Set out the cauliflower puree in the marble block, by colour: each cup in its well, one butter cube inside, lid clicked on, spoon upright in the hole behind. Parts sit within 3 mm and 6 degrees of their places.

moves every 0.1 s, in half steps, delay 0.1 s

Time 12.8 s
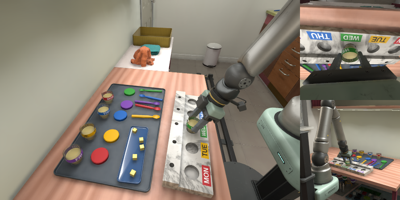C539 R541611347459591502495500400052e607477344

hold
R500502500502500499515
hold
hold
R500500500
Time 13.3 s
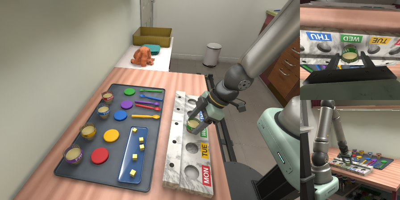C539 R541611347460591502496501400067e607478343

R500496500
R500482500
R497464499
R486448503
R468440508499502498500
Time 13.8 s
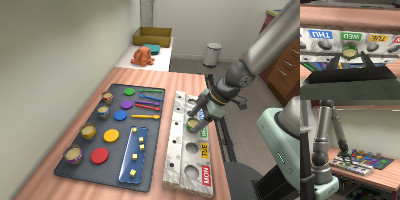C539 R540607347459591502496501400067e611476343

R444444514498504496500
R423454520498504496500
R408468523500504496500
R404478523500506496500
R403488522500506496500
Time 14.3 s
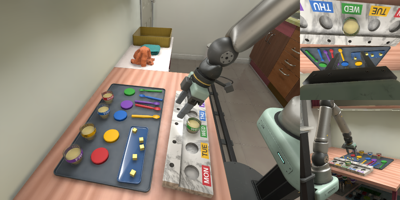C539 R521593352463593503492500400067e607478345

R402492524500506496500
R403496526500506496500
R403500526500506496500
R402502524498506496500
R399504524498506496500
